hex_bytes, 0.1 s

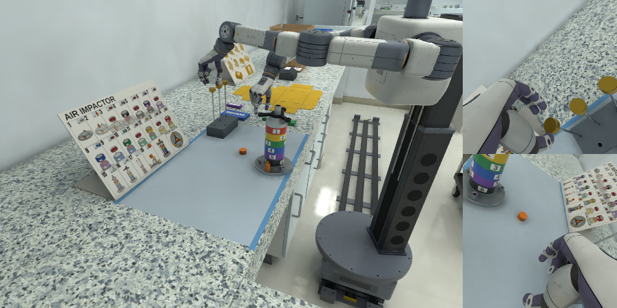R 131 454 1197, 0 100 0, -70 0 -71, 37, tips 15 11 125, 15 82 125, 6 44 74, -10 40 66, -21 39 60. L -83 322 1175, 0 100 0, 88 0 -48, 37, tips 15 -21 124, 24 -72 125, 6 -73 126, -10 -40 66, -21 -39 60. Base. Camera 567, 0 49 87, 100 0 0

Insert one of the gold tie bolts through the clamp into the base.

8008008008008008009DF80080080080080080080080080080080080080080080080680F8528008008009B1800800800800800800800800800800800800800800800800800800
